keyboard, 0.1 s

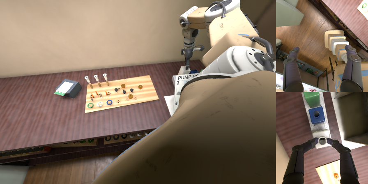R 345 493 592, 25 97 -5, -19 -1 -98, 18, tips 0 -17 146, 0 18 146. L -462 191 -80, 0 100 0, 67 0 74, 126, tips 0 75 146, 0 -74 147. Base. Head -48 53. Camera 1471, 0 80 59, 100 0 0

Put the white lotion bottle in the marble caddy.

R> x15
